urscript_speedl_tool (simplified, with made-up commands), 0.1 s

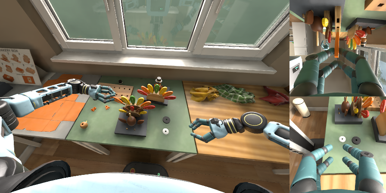R 255 500 172, -72 69 9, 11 -2 99, 23, tips 19 -20 131, 19 20 131, -19 20 131, -19 -20 131. L -193 457 371, 96 28 -9, 9 0 100, 3, tips 19 7 130, 19 -12 130, -19 -5 130, -19 6 130. Base. Camera 635, 0 78 63, 100 0 0

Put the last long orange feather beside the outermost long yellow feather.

right: speedl(in_tool([0.000, 0.000, 0.000, 0.00, 0.00, 0.00]), a=5)
right: rq_move(202)
right: set_thumb([0.000, 0.000, 0.000])
right: set_index([0.000, 0.000, 0.000])
right: set_middle([0.000, 0.000, 0.000])
right: set_ring([0.000, 0.000, 0.000])
left: speedl(in_tool([0.007, 0.002, 0.014, 0.00, 0.00, 0.00]), a=5)
left: rq_move(255)
left: set_thumb([0.000, 0.000, 0.000])
left: set_index([0.000, 0.000, 0.000])
left: set_middle([0.000, 0.000, 0.000])
left: set_ring([0.000, 0.000, 0.000])
set_base([0.000, 0.000, 0.00])
